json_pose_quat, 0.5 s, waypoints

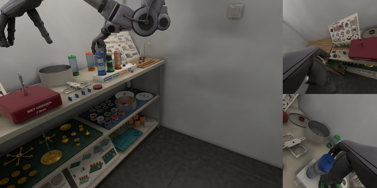R 380 -326 1014, -1 -1 -100, 84 -54 -1, 68, tips 16 6 124, 24 88 125, 5 88 125, -12 42 58, -27 38 53. L 553 285 1184, 0 0 -100, -100 0 0, 96, tips 15 12 123, 26 -105 124, 5 -106 125, -16 -106 122, -40 -102 103. Base. Camera 301 899 1252, -15 -89 -42, -98 17 -3
{"right": {"position": [0.380, -0.326, 1.014], "rotation": [0.001, 0.877, 0.481, -0.009], "gripper": 0.068, "thumb": [0.016, 0.006, 0.124], "index": [0.024, 0.088, 0.125], "middle": [0.005, 0.088, 0.125], "ring": [-0.012, 0.042, 0.058], "little": [-0.027, 0.038, 0.053]}, "left": {"position": [0.553, 0.285, 1.184], "rotation": [0.001, 0.707, -0.707, 0.000], "gripper": 0.096, "thumb": [0.015, 0.012, 0.123], "index": [0.026, -0.105, 0.124], "middle": [0.005, -0.106, 0.125], "ring": [-0.016, -0.106, 0.122], "little": [-0.040, -0.102, 0.103]}, "base": [0.000, 0.000, 0.000]}

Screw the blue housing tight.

{"right": {"position": [0.381, -0.325, 1.014], "rotation": [0.004, 0.544, 0.839, -0.003], "gripper": 0.072, "thumb": [0.015, 0.004, 0.124], "index": [0.025, 0.089, 0.125], "middle": [0.005, 0.091, 0.125], "ring": [-0.012, 0.040, 0.065], "little": [-0.027, 0.037, 0.059]}}
